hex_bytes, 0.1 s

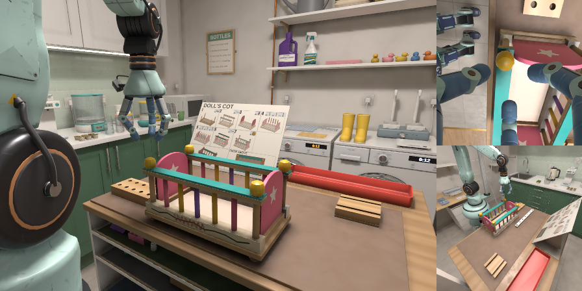R -171 119 602, 0 100 1, 84 -1 54, 43, tips 0 -30 147, 26 15 147, -26 15 147. Base. Camera 354, 0 24 97, 100 1 0

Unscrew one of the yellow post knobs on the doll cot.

7E67E38A5800800800BF28008457F87BF7D17FD83D7D47FF800800800
